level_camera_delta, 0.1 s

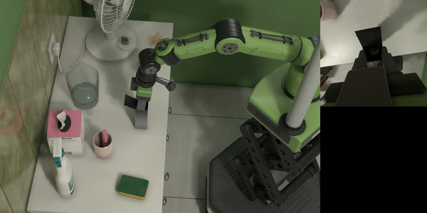R -14 1519 1088, -11 99 1, 5 0 100, 37. Camera 1661, 3 82 58, 100 -3 0

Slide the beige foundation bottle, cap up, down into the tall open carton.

R501472500500500500540
